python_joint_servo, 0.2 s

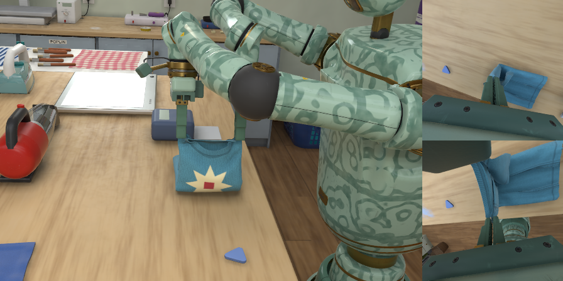R joints 120 20 -94 117 -99 85 -109, 376 15 1027, 1 23 -97, 0 -97 -23, 5. L joints 108 3 -85 76 147 -140 -53, 504 10 1028, 0 22 -98, 0 -98 -22, 2. Torso joints 271. Base. Camera 564 985 1433, -12 -91 -40, -99 10 6
right.servo_j([2.086, 0.352, -1.634, 2.035, -1.728, 1.489, -1.908])
right.gripper.move(0.005)
left.servo_j([1.887, 0.054, -1.490, 1.325, 2.559, -2.444, -0.928])
left.gripper.move(0.002)
torso.move(0.271)
base.move(0.000, 0.000, 0.000)

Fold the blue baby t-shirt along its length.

right.servo_j([2.083, 0.313, -1.631, 2.007, -1.730, 1.486, -1.896])
right.gripper.move(0.007)
left.servo_j([1.894, 0.088, -1.499, 1.361, 2.570, -2.446, -0.925])
left.gripper.move(0.000)
base.move(0.000, -0.008, 0.000)
